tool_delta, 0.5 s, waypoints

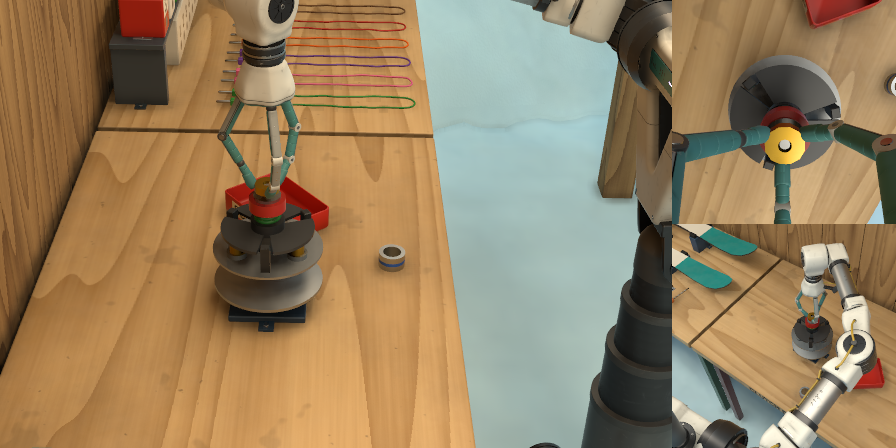R -87 866 1428, 0 100 -1, 98 0 -20, 29, tips 0 -20 198, 18 12 199, -19 9 199. Camera 1082, 1 55 84, 100 -2 0

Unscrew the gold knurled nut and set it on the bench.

R500501498500500360507t500534486i457472476m546480476
